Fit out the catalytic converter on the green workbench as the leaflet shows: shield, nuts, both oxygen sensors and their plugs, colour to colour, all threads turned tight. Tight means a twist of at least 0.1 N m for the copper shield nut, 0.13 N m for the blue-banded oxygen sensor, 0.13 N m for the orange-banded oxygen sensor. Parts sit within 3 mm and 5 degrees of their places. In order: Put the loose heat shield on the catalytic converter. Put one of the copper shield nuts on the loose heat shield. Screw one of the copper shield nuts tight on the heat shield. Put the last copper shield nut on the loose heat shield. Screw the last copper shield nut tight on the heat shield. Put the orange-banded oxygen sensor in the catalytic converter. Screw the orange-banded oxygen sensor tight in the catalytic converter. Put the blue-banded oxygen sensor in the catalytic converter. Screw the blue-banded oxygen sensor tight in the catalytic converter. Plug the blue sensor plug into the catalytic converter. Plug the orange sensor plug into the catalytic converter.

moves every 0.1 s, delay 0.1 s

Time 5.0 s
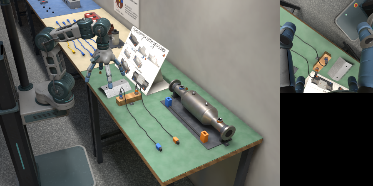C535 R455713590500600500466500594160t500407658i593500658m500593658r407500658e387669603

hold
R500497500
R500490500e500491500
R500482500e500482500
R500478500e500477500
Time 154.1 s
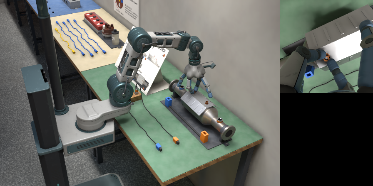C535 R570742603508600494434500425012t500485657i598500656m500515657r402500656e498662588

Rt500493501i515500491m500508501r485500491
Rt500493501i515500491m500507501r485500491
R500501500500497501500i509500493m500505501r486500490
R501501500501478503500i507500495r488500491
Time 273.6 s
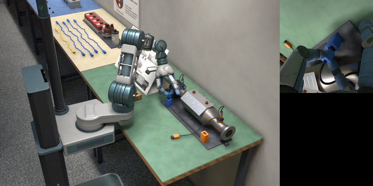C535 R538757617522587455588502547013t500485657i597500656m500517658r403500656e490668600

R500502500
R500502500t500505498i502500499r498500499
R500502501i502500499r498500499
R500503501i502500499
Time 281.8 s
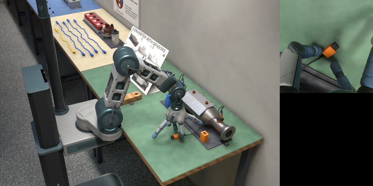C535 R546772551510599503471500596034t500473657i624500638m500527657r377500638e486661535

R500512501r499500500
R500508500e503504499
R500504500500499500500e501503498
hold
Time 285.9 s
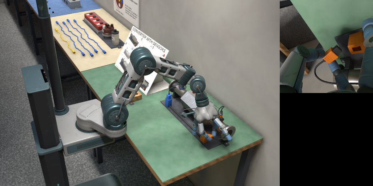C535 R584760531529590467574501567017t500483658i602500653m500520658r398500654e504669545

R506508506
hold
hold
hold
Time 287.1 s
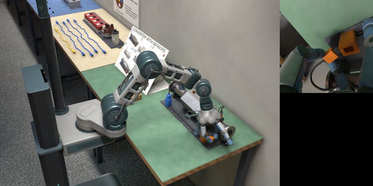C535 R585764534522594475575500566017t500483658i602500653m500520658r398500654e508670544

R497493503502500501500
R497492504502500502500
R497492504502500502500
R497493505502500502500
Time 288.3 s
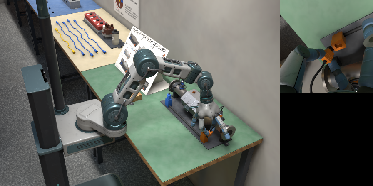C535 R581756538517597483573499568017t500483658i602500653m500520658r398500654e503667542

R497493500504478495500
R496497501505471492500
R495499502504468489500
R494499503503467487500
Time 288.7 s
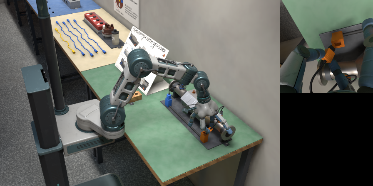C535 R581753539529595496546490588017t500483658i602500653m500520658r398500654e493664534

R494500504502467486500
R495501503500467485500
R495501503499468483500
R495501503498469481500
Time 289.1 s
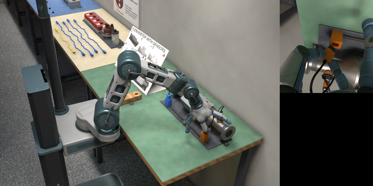C535 R579753541546588514497485599017t500483658i602500653m500520658r398500654e485662527

R495502503497472481500
R495503502497477482500
R496503502497483486500
R497502502498490491500
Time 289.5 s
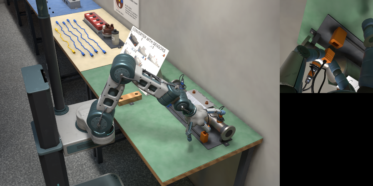C535 R577754542559575530459496591017t500483658i602500653m500520658r398500654e481663521

R499501501499495496500
hold
hold
hold
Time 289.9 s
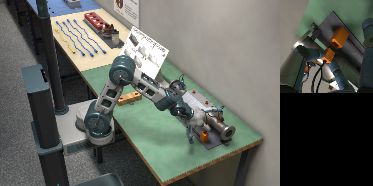C535 R577754543561572533452500588017t500483658i602500653m500520658r398500654e481663520

R499502499501500500500
R498504499501499500500
R498505499501498500500
R498505499
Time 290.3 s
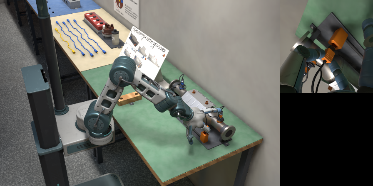C535 R576755543560572535451499587017t500483658i602500653m500520658r398500654e482664519

R499505499
R499504500
R499502500
R499501499
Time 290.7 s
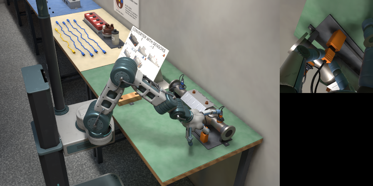C535 R576757542560572535451499587017t500483658i602500653m500520658r398500654e483664519

hold
R499502500
R500502500
R501502501
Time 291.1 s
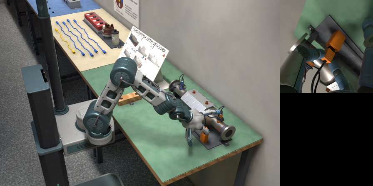C535 R576757542560571535451499587017t500483658i602500653m500520658r398500654e483665519

R502502501500499501500
R503503502
hold
hold
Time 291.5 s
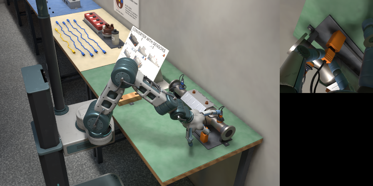C535 R576758543560572536450498587017t500484658i602500653m500520658r398500654e484665519

R501503501
hold
hold
hold
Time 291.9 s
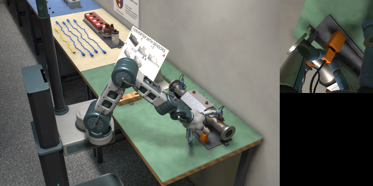C535 R577758543560572536450498587017t500484658i602500653m500520658r398500654e484665519

hold
Rt500513493i503500499m500479489r497500498
Rt500524485i504500498m500464476r496500498
Rt500531478i501500500m500454462r499500499
Ri497500502m500454462r503500502
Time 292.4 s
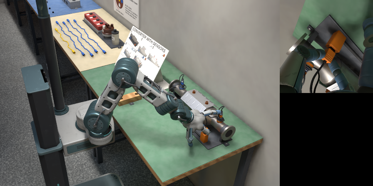C535 R577758543560572536450498587015t500485657i605500652m500519658r395500652e484665519

Ri495500503r505500503
R500502500i495500503m500454462r505500503
R500504500r504500502
R500506500
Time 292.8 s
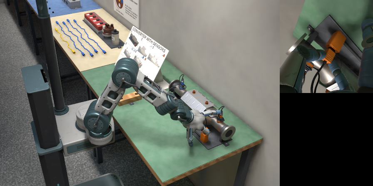C535 R576758543560572536450498587015t500485656i600500655m500519658r399500654e484665519

R501507500
R500509500t500529480r502500501
R500510500
R500511500
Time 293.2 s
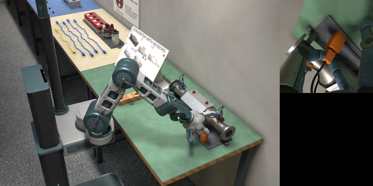C535 R576759543560571536450499586014t500486656i599500656m500519658r402500656e485666518

R501510501
R501510501
hold
hold
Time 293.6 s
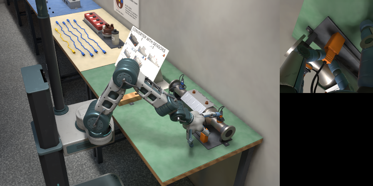C535 R577760543560572536450499587014t500486656i599500656m500519658r403500656e486666519

R500508500
R500506500
R500504500
R500502500
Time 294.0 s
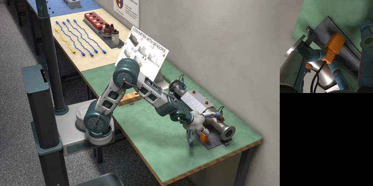C535 R577760543560572536450498587014t500486656i599500656m500519658r403500656e485666519

R500500500
R500499500
R500498500
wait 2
Rt500516491m500473485
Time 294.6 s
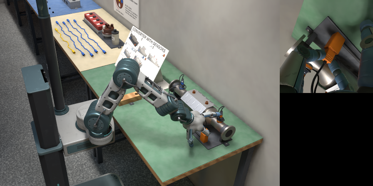C535 R577760543559572536450498587015t500485656i599500656m500519658r403500656e485666519

Rt500499500m500499500
Rt500498500m500502500
Rt500496500m500504500
Rt500490500i507500496m500509499r492500496
Rt500487500i514500491m500510498r485500491
Rt500490501i515500491m500507499r480500487
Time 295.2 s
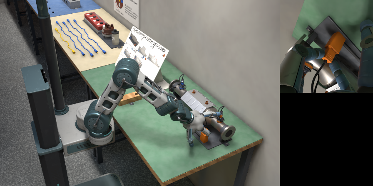C535 R577759543560572536450498587029t500478657i601500654m500526658r399500655e485665519

Rt500496501i514500490m500502500r481500487
R501500501i513500490r485500489
Rm500499500r491500492
R499500500t500487500i507500494m500512500
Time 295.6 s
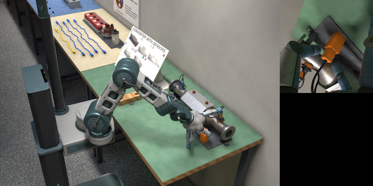C535 R577759543560572536450498587040t500471658i619500643m500530658r380500642e485665519

R496499498t500485500i506500494m500515500
R492497496i506500494e489500496
R487494493i502500498
R483492491r500500501
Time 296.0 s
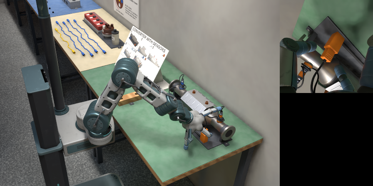C535 R574758542559572536450498587067t500457658i625500637m500543658r377500638e481665517

R480492489i498500502
R478492488i499500501r499500500
R477491487
R477491488
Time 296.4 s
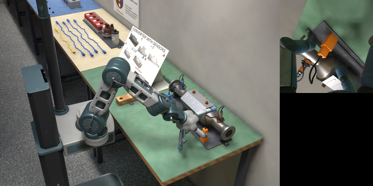C535 R566755537560572536450499587070t500456658i624500638m500545658r376500638e472662516

R477491488
R477489487500500501500
R478487487499500502500
R478485488497500505500
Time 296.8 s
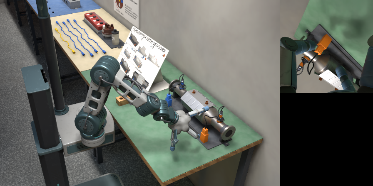C535 R556750532559572535450499587070t500456658i624500638m500545658r376500638e461660515

R479484488495500508500
R479484488493500512500
R479485488492500515500
R479487488490500516500
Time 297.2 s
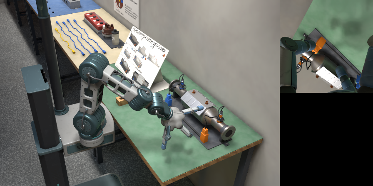C535 R546744526550582529451499587070t500456658i624500638m500545658r376500638e452658518

R479488488490500517500
R480490489491500516500
R482492491492500514500
R486493493493500512500
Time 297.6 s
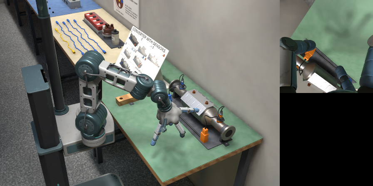C535 R537740521530594518451499587070t500456658i624500638m500545658r376500638e450657520

R491496495495499509500
R496498497497500505500
hold
hold
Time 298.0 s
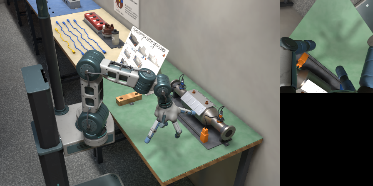C535 R533738519520597512451499587070t500456658i624500638m500545658r376500638e451657520

R500500500
hold
hold
hold
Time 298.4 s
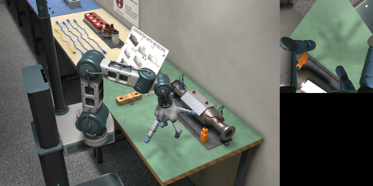C535 R533738519520597512451499587070t500456658i624500638m500545658r376500638e451657520

hold
hold
hold
hold
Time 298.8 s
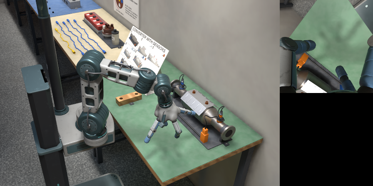C535 R533738519520597512451499587070t500456658i624500638m500545658r376500638e451657520

done
